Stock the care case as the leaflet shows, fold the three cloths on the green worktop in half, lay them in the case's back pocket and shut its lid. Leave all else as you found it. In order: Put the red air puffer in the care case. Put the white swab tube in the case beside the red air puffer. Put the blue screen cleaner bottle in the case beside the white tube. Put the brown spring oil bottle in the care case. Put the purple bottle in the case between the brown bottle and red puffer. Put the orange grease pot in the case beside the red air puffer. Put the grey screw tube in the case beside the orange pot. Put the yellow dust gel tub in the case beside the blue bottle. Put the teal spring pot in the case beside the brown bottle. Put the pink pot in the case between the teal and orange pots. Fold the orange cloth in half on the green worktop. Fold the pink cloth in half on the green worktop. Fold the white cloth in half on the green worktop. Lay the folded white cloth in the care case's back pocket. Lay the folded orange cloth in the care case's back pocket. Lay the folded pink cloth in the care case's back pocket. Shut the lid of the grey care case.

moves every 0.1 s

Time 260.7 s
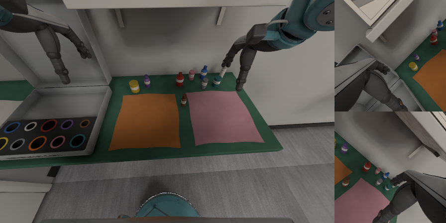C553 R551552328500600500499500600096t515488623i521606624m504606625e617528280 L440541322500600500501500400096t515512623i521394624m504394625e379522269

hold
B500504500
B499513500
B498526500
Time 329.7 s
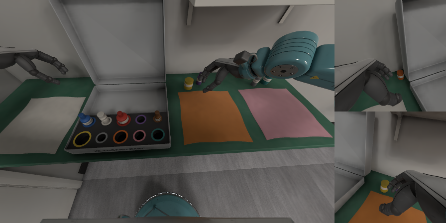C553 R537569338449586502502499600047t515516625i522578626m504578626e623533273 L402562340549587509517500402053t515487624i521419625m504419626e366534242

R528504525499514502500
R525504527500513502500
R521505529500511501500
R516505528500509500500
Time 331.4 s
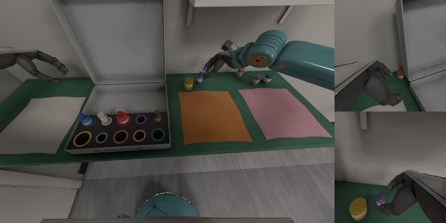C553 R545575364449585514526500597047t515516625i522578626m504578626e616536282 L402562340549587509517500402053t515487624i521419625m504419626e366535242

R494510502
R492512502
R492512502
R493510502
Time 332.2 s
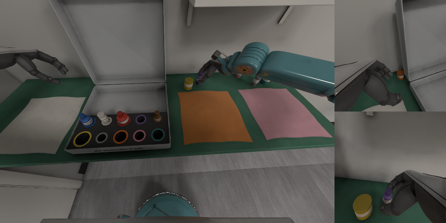C553 R540582365449585514526500597047t515516625i522578626m504578626e613540285 L402562340549587509517500402053t515487624i521419625m504419626e366535242

hold
hold
Rt500504500i500496500m500496500
Rt500506500i500494500m500494500
Rt500506500i500494500m500494500
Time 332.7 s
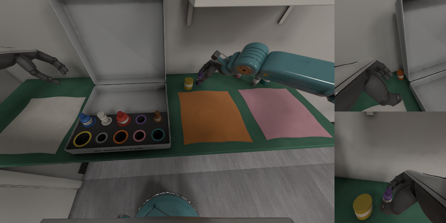C553 R540582365449585514526500597038t515520625i522573626m504573626e613540285 L402562340549587509517500402053t515487624i521419625m504419626e366535242

Rt500505500i500494500m500494500
Rt500505500i500493500m500494500
Rt500505500i500493500m500494500
Rt500505500i500493500m500494500
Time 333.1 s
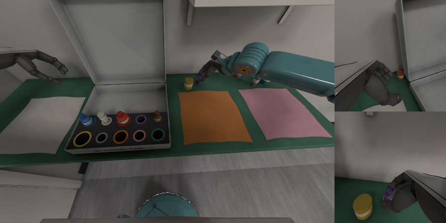C553 R540582365449585514526500597025t515526625i522565626m504566626e613540285 L402562340549587509517500402053t515487624i521419625m504419626e366535242

Rt500505500i500493500m500494500
Rt500505500i500493500m500494500
Rt500503499i499497499m500498499
R500500500500500501500t500508498i499495498
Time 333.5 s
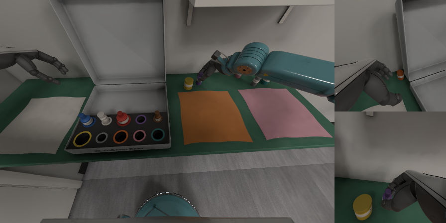C553 R540582365449585514526500597021t515526625i521562626m504562626e613540285 L402562340549587509517500402053t515487624i521419625m504419626e366535242

Rt501512496i499494497m500498498
R500500500t501513496i500493497m500497498
Rt501511497
hold
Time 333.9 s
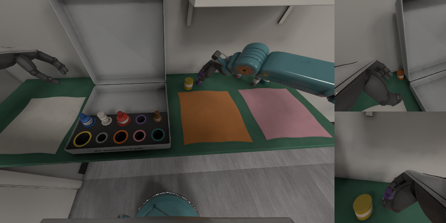C553 R540582365448584514526500597019t515528624i522562625m504563625e613540284 L402562340549587509517500402053t515487624i521419625m504419626e366535242

hold
R500497500e500495501
R500493500
R500489498
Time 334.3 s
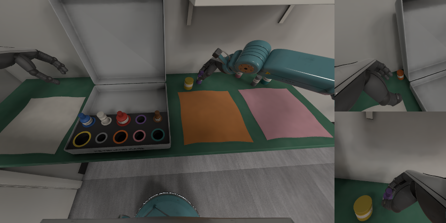C553 R540580365448584514526500597019t515528624i522562625m504563625e613538284 L402562340549587509517500402053t515487624i521419625m504419626e366535242

R500486495
R500486487500499499500
R500487479500497499500
R500489472500496500500
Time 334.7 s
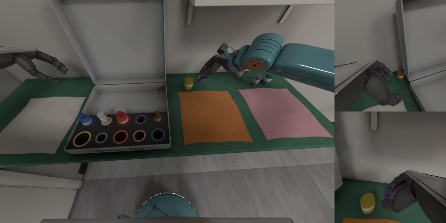C553 R540574358449585513523499597019t515528624i522562625m504563625e616536282 L402562340549587509517500402053t515487624i521419625m504419626e366535242

R498490466500495500500
R491490462500492500500
R483488462499489500500
R475487467499486500500
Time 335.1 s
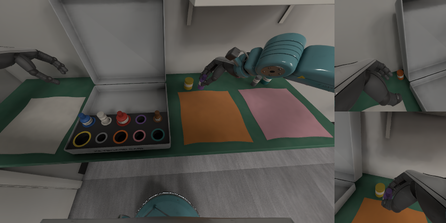C553 R535569342447585506510500599019t515528624i522562625m504563625e621534276 L402562340549587509517500402053t515487624i521419625m504419626e366535242

R469487472499485500500e495490506
R466488474500485500500
R465487475500485500500
R465487476500484500500
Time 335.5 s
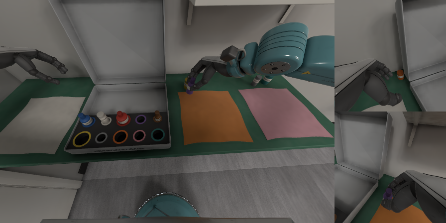C553 R521564330448585494488499599019t515528624i522562625m504563625e617531280 L402561339549587509517500402053t515487624i521419625m504419626e366535242

R465488476500484500500
R463489476500485500500
R461489475499485500500
R459491476499486500500e474490520
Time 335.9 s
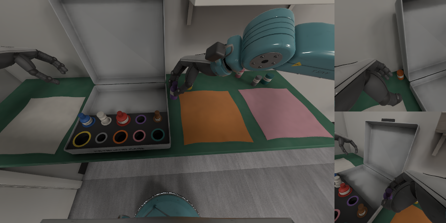C553 R504559319451585482466500594019t515528624i522562625m504563625e609528287 L402561339549587509517500402053t515487624i521419625m504419626e366535242

R458493478500488501500e471491520
R459495481500490501500e471494519
R462498484500492501500
R466501486500493501500
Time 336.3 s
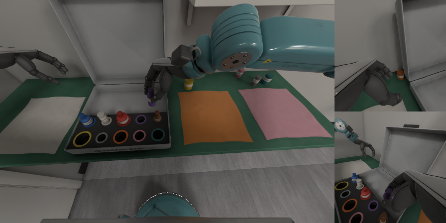C553 R487558310453585475453500588019t515528624i522562625m504563625e596525296 L402562340549587509517500402053t515487624i521419625m504419626e366535242

R470505488500494500500
R477511490500496500500
R484518493500497501500
R491520497
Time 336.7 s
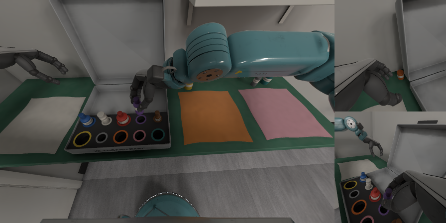C553 R478564307455585472447500585019t515528624i522562625m504563625e587528300 L402562340549587509517500402053t515487624i521419625m504419626e366535242

R496519499
R499516499
R500513499
R501509500
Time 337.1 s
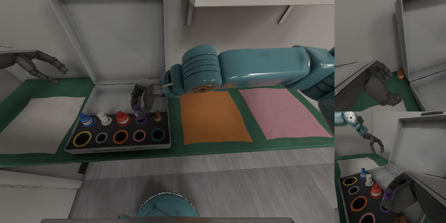C553 R478570306454585472447499585019t515528624i522562625m504563625e586533301 L402562340549587509517500402053t515487624i521419625m504419626e366535242

R501506501
R500503501
hold
hold
hold
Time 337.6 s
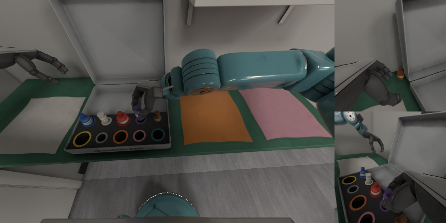C553 R478571307454585472447499585019t515528624i522562625m504563625e586534301 L402562340549587509517500402053t515487624i521419625m504419626e366535242

R500501499499500498500
R499502499499500496500
R498503499499500495500
R499504500
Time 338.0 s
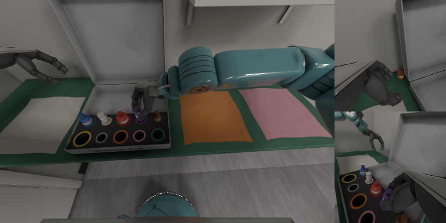C553 R478572306458586471447503585019t515528624i522562625m504563625e584532301 L402562340549587509517500402053t515487624i521419625m504419626e366535242

R499504500
R500503500
R500502500
R500503500
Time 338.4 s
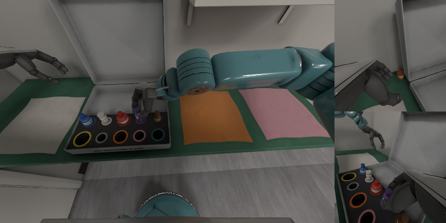C553 R477573306459586471447503585019t515528624i522562625m504563625e584533301 L402562340549587509517500402053t515487624i521419625m504419626e366535242

R500504500e500499500
R500504500
R500504500
R500505500
